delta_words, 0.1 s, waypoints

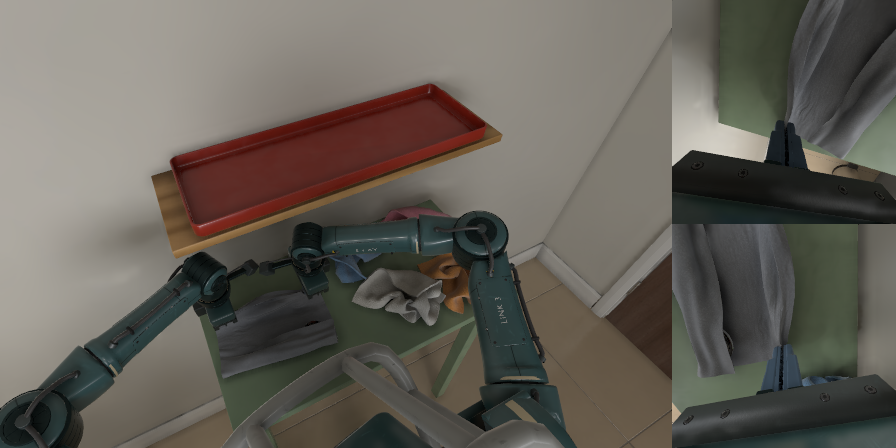R -75 775 495, -8 98 15, -44 -17 88, 2. L -255 777 426, -8 99 15, 44 17 -88, 2. Base. Camera 836, -1 75 67, 100 1 0

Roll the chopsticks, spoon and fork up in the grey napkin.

R right 6 up 12 near 16 tipaway 3 tipleft 1 open 1 L right 8 up 10 near 17 tipaway 3 tipleft 1 open 1 B500500500
